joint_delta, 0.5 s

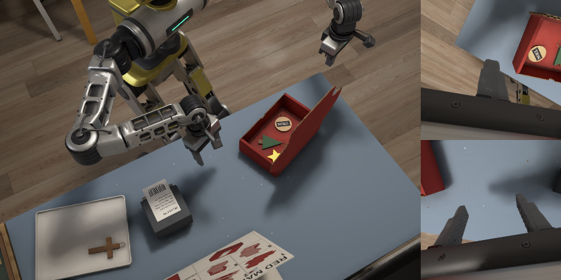R joints 97 59 -95 125 83 -84 65, 399 -213 114, 20 1 -98, 1 -100 -1, 72. L joints 117 36 -111 76 112 -91 34, 521 230 213, -1 0 -100, -2 -100 0, 0. Torso joints 349. Base. Camera 792 -608 1235, -33 34 -88, 76 65 -4

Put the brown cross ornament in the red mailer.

R500746500523511513262500 L501500500499500498500501 T498 B500500500
